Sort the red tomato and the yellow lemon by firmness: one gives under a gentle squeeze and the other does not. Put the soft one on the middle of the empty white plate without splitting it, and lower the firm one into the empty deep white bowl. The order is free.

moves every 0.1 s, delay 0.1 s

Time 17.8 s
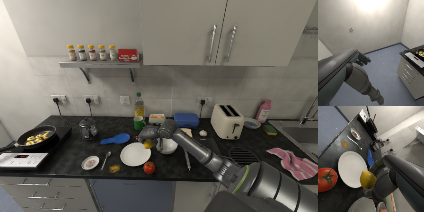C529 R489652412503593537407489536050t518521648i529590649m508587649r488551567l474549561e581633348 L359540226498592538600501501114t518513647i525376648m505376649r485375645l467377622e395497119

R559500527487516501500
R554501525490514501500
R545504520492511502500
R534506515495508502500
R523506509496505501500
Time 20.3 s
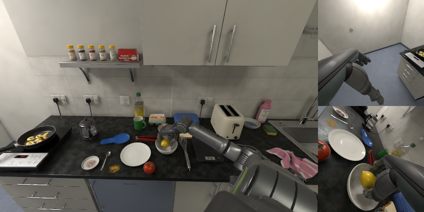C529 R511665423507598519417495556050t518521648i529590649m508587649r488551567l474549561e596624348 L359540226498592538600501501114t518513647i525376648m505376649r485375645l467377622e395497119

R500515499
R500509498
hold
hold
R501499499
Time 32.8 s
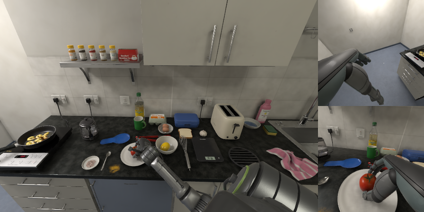C529 R462671413450582528517477596060t517514648i529591649m508592649r488550570l474549564e548661319 L359540226498592538600501501114t518513647i525376648m505376649r485375645l467377622e395497119

hold
hold
R501500500t500506500i499498500m500498500r500500501
Rt500501500i499503500m500503500r500499502l500500502
Rt500496500i500509500m500509500r500496505l501498506
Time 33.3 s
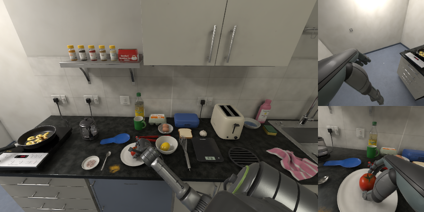C529 R463672413450582528517477596061t518514648i528592649m508593650r488550570l474549564e548661319 L359540226498592538600501501114t518513647i525376648m505376649r485375645l467377622e395497119

Rt500494500i500511500m500510500r500497505
Rr500498504l501499504
Rr500500502l500500502
Rr500501502
hold
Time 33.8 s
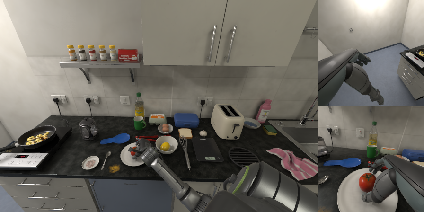C529 R463672413451582528517477596077t518508648i528603649m508603650r488546576l475547570e548661319 L359540226498592538600501501114t518513647i525376648m505376649r485375645l467377622e395497119

Rr500501502
R502498499
hold
R502498499
R503496498
R506492497
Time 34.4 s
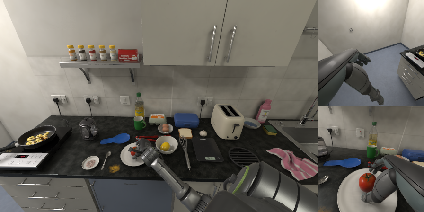C529 R463672413450582528517477596078t518508648i528603649m508603649r488548579l474547570e548661319 L359540226498592538600501501114t518513647i525376648m505376649r485375645l467377622e395497119

R510485494
R515477491
R519469486
R524462481500500499500
R526457476500499498500
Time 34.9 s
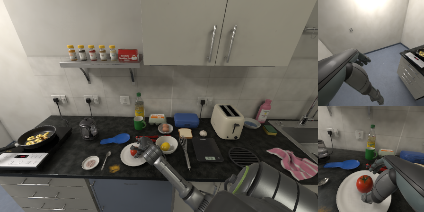C529 R467664409451582529517477596078t518508648i528603649m508603650r488548579l474547570e554660320 L359540226498592538600501501114t518513647i525376648m505376649r485375645l467377622e395497119

R527455471499498498500
R525458469
R522463469499498499500
R519469472499498499500
R515475476
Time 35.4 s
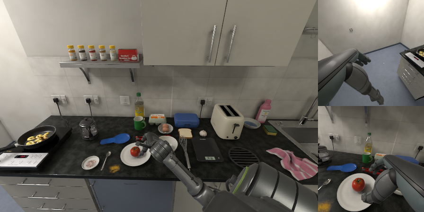C529 R476649399452583528515477596078t518508648i528603649m508603650r488548579l474547570e561658322 L359540226498592538600501501114t518513647i525376648m505376649r485375645l467377622e395497119

R511482483499499499500
R506490490
R503495495
hold
hold
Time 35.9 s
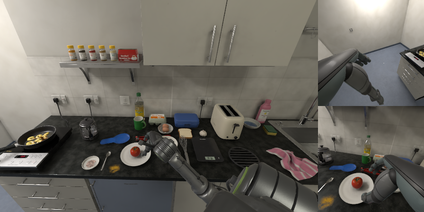C529 R480642393452584526514477596078t518508648i528603649m508603650r488548579l474547571e565656324 L359540226498592538600501501114t518513647i525376648m505376649r485375645l467377622e395497119

hold
hold
hold
hold
hold
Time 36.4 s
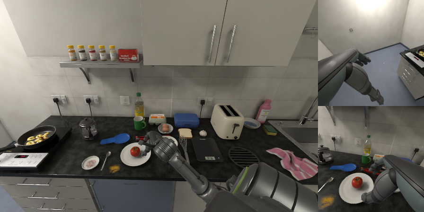C529 R480642393452584526514478596078t518508648i528603649m508603650r488548579l474547570e565656324 L359540226498592538600501501114t518513647i525376648m505376649r485375645l467377622e395497119

hold
hold
hold
hold
hold
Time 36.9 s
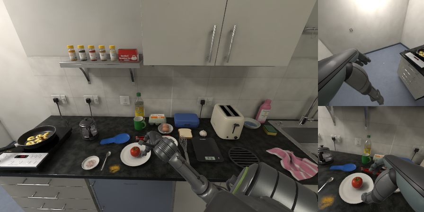C529 R480642393452584526514478596078t518508648i528603649m508603650r488548579l474547571e565656324 L359540226498592538600501501114t518513647i525376648m505376649r485375645l467377622e395497119

done
